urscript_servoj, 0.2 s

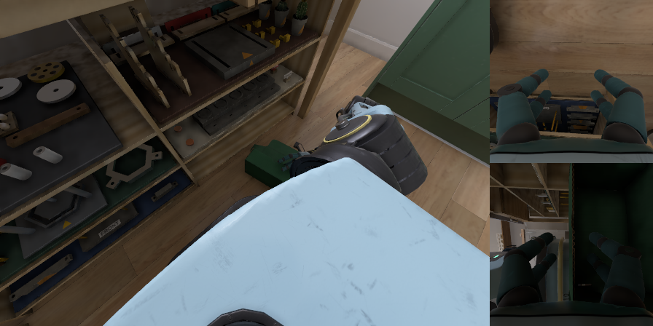R joints 28 65 -121 54 -145 -98 4, 223 -365 134, 38 92 -6, 2 -8 -100, 50, tips 18 -33 131, 19 33 131, -19 32 131, -19 -33 131. L joints 60 137 -93 134 -86 54 84, 185 475 277, 8 -6 -100, 0 100 -6, 65, tips 18 40 131, 19 -41 131, -19 -41 131, -19 40 131. Torso joints 79. Base. Head -42 62. Camera 98 -43 760, 35 -31 -88, -67 -74 0
servoj([0.4815, 1.1270, -2.1052, 0.9481, -2.5295, -1.7039, 0.0759]) # right
rq_move(141) # right
set_thumb([0.018, -0.033, 0.131]) # right
set_index([0.019, 0.033, 0.131]) # right
set_middle([-0.019, 0.032, 0.131]) # right
set_ring([-0.019, -0.033, 0.131]) # right
servoj([1.0518, 2.3977, -1.6245, 2.3438, -1.5022, 0.9380, 1.4643]) # left
rq_move(107) # left
set_thumb([0.018, 0.040, 0.131]) # left
set_index([0.019, -0.041, 0.131]) # left
set_middle([-0.019, -0.041, 0.131]) # left
set_ring([-0.019, 0.040, 0.131]) # left
set_torso([0.079])
set_base([0.000, 0.000, 0.0000])
set_head([-0.7322, 1.0821])

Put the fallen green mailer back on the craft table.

servoj([0.4958, 1.1246, -2.1009, 0.9840, -2.5342, -1.6734, 0.0787]) # right
set_index([0.019, 0.033, 0.132]) # right
set_middle([-0.019, 0.033, 0.131]) # right
rq_move(106) # left
set_thumb([0.018, 0.041, 0.131]) # left
set_base([0.000, 0.000, 0.0002])
